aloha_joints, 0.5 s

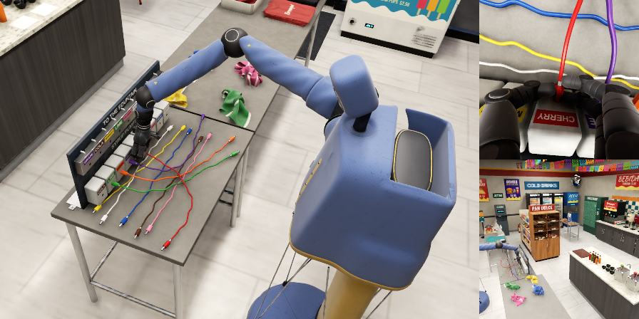R joints 97 27 -126 77 -55 8 50, 934 -238 53, 12 0 -99, -4 100 0, 8, tips 0 -17 157, 15 13 159, -15 14 160. Torso joints 762. Base. Camera 150 1082 1547, 16 -69 -71, -95 -30 8
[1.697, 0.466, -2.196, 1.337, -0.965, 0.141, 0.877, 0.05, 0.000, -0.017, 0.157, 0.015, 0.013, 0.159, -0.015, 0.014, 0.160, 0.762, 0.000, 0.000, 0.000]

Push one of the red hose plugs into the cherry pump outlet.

[1.701, 0.474, -2.192, 1.353, -0.968, 0.133, 0.883, 0.17, 0.000, -0.025, 0.159, 0.015, 0.024, 0.160, -0.015, 0.024, 0.160, 0.762, 0.001, 0.000, 0.001]
